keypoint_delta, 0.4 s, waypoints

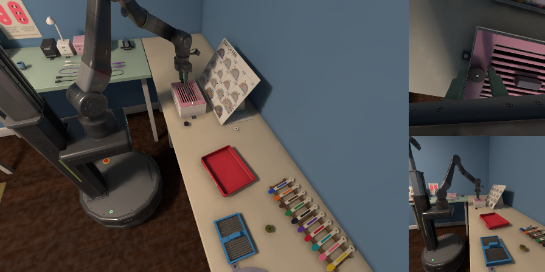R -75 651 924, 0 100 0, 59 0 -81, 37. Base. Camera 749, 5 78 62, 100 -7 0

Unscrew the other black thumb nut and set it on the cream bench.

R500502500534501511467501489 B500500500
